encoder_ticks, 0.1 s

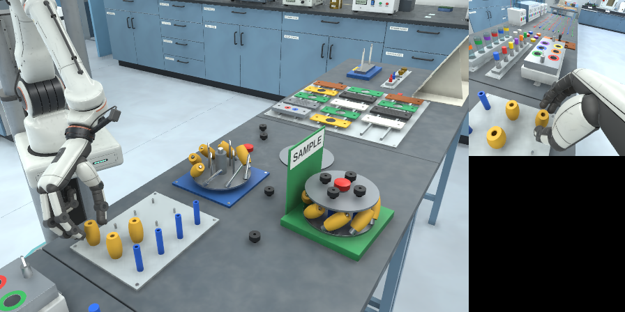R joints -8 5 130 -79 39 133, 612 -24 50, 40 15 -91, 34 -94 0, 39, tips 21 36 176, 33 97 178, 9 97 178, -14 57 94, -30 55 85. Torso joints 464. Camera 1399 -117 616, -75 45 -48, 53 85 -2
1954,2103,3522,1150,2492,3557,39,21,36,176,33,97,178,9,97,178,-14,57,94,-30,55,85,464

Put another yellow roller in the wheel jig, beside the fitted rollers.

1954,2103,3522,1150,2492,3556,30,21,40,176,33,91,178,9,92,178,-14,57,94,-30,55,85,464
